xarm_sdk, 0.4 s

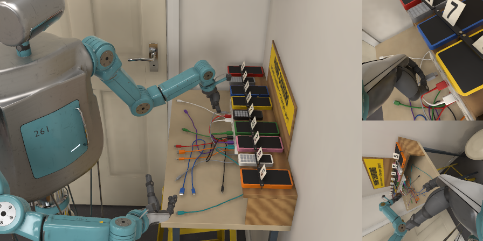R 433 125 201, -59 78 21, 35 48 -80, 96, tips 15 -12 123, 21 106 124, 4 106 125. L 202 709 79, 49 -10 -87, 62 -66 43, 0, tips 17 -38 107, 19 -52 109, 6 -45 62. Base. Camera 1093 -535 1072, -55 62 -56, 75 67 0
right.set_servo_cartesian([432.7, 124.7, 200.7, -75.6, -34.1, 29.2])
right.set_gripper_position(850)
right.move_thumb(15.1, -12.0, 123.1)
right.move_index(21.2, 105.7, 124.2)
right.move_middle(4.1, 106.3, 125.3)
left.set_servo_cartesian([202.2, 709.1, 78.8, 153.8, -15.1, 50.4])
left.set_gripper_position(0)
left.move_thumb(16.8, -38.1, 106.9)
left.move_index(19.2, -52.3, 109.2)
left.move_middle(6.3, -45.1, 62.2)
base.move(0.0, 0.0, 0.0)

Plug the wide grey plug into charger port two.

right.set_servo_cartesian([432.5, 124.8, 200.8, -75.6, -34.1, 29.2])
right.move_thumb(15.0, -12.0, 123.1)
left.set_servo_cartesian([204.4, 711.3, 79.3, 153.2, -16.0, 50.5])
left.move_thumb(18.5, -47.2, 101.8)
left.move_index(21.0, -42.4, 102.3)
left.move_middle(6.3, -45.2, 62.6)
base.move(-0.1, 0.1, 0.0)
